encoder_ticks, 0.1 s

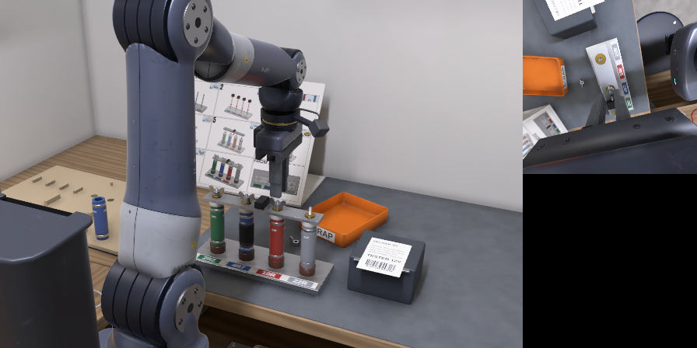R joints 5 13 94 0 73 85, 426 -33 181, 0 0 -100, -100 0 0, 18. Torso joints 456. Camera -504 -400 652, 84 36 -41, 40 -92 1
2106,2198,3115,2047,2877,3012,18,456

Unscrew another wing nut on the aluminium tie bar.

2106,2210,3136,2047,2845,3012,18,456
